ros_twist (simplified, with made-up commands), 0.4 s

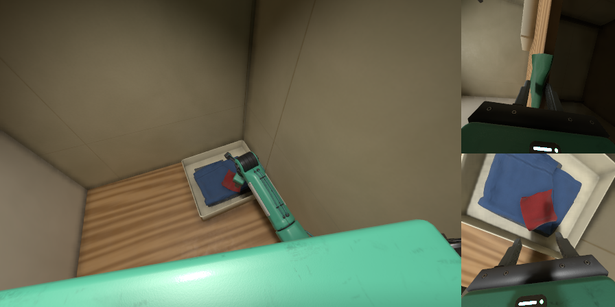R 542 -126 182, 24 1 -97, 77 -61 18, 72. L 66 201 3, 99 -1 -13, -13 0 -99, 32. Base. Head -9 52. Camera 126 -11 923, 61 -9 -79, -15 -99 0

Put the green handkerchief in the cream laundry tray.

right_twist: {linear: {x: 0.000, y: 0.000, z: 0.000}, angular: {x: 0.00, y: 0.00, z: 0.00}}
right_gripper: {position: 0.072}
left_twist: {linear: {x: 0.005, y: 0.000, z: -0.001}, angular: {x: 0.00, y: 0.00, z: 0.00}}
left_gripper: {position: 0.032}
cmd_vel: {linear: {x: 0.000, y: 0.000}, angular: {z: 0.000}}
head: {pan: 0.00, tilt: 0.00}
